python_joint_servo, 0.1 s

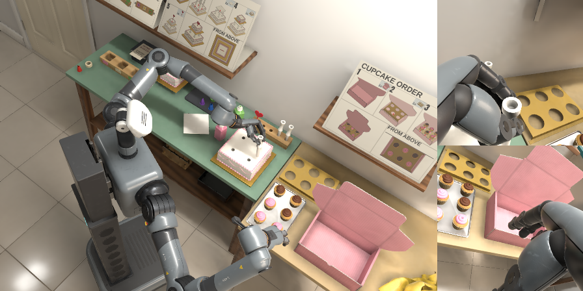R joints -20 68 71 104 -95 106 170, 329 -509 318, 0 0 -100, 100 0 0, 96, tips 17 -13 122, 29 106 123, 6 107 125, -18 107 121. L joints 102 53 -88 99 -122 41 -55, 614 -84 225, 21 -71 -67, -96 -28 0, 10, tips 17 -32 123, 24 -56 124, 6 -60 124, -14 -43 57. Torso joints 573. Base. Camera -193 -824 1632, 36 46 -81, 86 -50 10
right.servo_j([-0.342, 1.185, 1.238, 1.811, -1.654, 1.853, 2.964])
right.gripper.move(0.096)
right.move_thumb(0.017, -0.013, 0.122)
right.move_index(0.029, 0.106, 0.123)
right.move_middle(0.006, 0.107, 0.125)
right.move_ring(-0.018, 0.107, 0.121)
left.servo_j([1.773, 0.922, -1.542, 1.736, -2.128, 0.714, -0.962])
left.gripper.move(0.010)
left.move_thumb(0.017, -0.032, 0.123)
left.move_index(0.024, -0.056, 0.124)
left.move_middle(0.006, -0.060, 0.124)
left.move_ring(-0.014, -0.043, 0.057)
torso.move(0.573)
base.move(0.000, 0.000, 0.000)

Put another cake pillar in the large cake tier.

right.servo_j([-0.342, 1.186, 1.236, 1.810, -1.655, 1.851, 2.963])
left.servo_j([1.776, 0.980, -1.532, 1.861, -2.177, 0.774, -0.885])
left.gripper.move(0.000)
left.move_thumb(0.018, -0.041, 0.121)
left.move_index(0.024, -0.052, 0.123)
left.move_middle(0.006, -0.055, 0.122)
left.move_ring(-0.013, -0.043, 0.057)
